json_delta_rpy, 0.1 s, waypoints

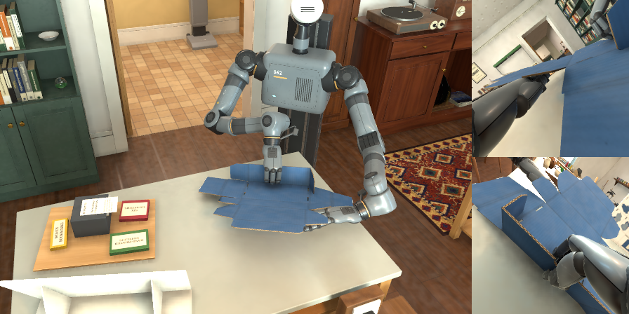R 516 51 826, -7 -1 -100, 95 31 -7, 0, tips 17 39 123, 24 53 123, 6 52 124, -13 50 119. L 700 266 804, 26 -41 -87, -46 75 -49, 26, tips 56 -104 74, 33 -143 96, 6 -150 105, -22 -141 101. Base. Camera 1755 355 1829, -76 -28 -58, -36 93 1

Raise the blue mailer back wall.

{"right": {"position": {"x": -0.6, "y": -0.3, "z": -11.7}, "rotation": {"roll": -0.8, "pitch": 0.1, "yaw": 0.2}, "thumb": {"thumb_x": 4.7, "thumb_y": 34.3, "thumb_z": -18.6}, "index": {"index_x": -1.0, "index_y": -17.9, "index_z": -8.7}, "middle": {"middle_x": 0.0, "middle_y": -10.0, "middle_z": -5.6}, "ring": {"ring_x": -0.3, "ring_y": -0.9, "ring_z": -0.5}}, "left": {"position": {"x": -14.9, "y": -3.1, "z": 3.4}, "rotation": {"roll": 2.2, "pitch": 1.4, "yaw": -1.7}, "thumb": {"thumb_x": 2.1, "thumb_y": 0.5, "thumb_z": -0.1}, "index": {"index_x": 0.0, "index_y": 0.8, "index_z": -0.2}, "middle": {"middle_x": 0.0, "middle_y": -2.8, "middle_z": -4.4}, "ring": {"ring_x": 0.0, "ring_y": -3.1, "ring_z": -4.1}}}
